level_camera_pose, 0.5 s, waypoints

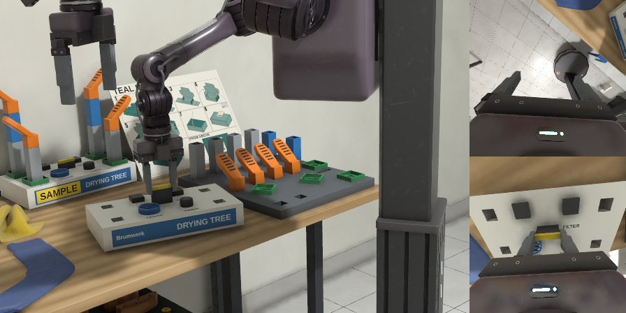R -199 516 1644, 0 100 0, 92 0 40, 49. L -234 184 1109, 0 100 0, 36 0 93, 110. Base. Camera 616, -1 26 96, 100 4 0
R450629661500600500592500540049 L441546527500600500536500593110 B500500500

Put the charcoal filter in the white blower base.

R451635661500600500592500540039 L442546527
